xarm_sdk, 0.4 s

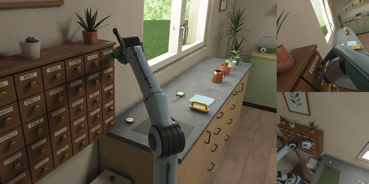R 690 -294 543, 83 0 -56, 0 -100 0, 9, tips 18 37 148, 18 76 149, 8 52 88, -12 48 78, -25 46 70. Camera -91 712 886, 48 -79 -39, -85 -53 3
arm.set_servo_cartesian([689.8, -294.5, 542.7, -179.5, -55.9, -0.4])
arm.set_gripper_position(69)
arm.move_thumb(18.2, 36.5, 147.6)
arm.move_index(18.2, 75.6, 149.1)
arm.move_middle(7.5, 51.7, 87.6)
arm.move_ring(-11.6, 48.0, 78.1)
arm.move_little(-25.5, 46.5, 70.5)

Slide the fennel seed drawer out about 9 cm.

arm.set_servo_cartesian([679.2, -294.0, 543.0, -179.5, -55.9, -0.4])
arm.set_gripper_position(0)
arm.move_thumb(20.2, 61.5, 138.6)
arm.move_index(22.2, 49.6, 139.1)
arm.move_middle(7.6, 51.9, 80.7)
arm.move_ring(-11.6, 47.9, 72.3)
arm.move_little(-24.4, 47.5, 66.1)
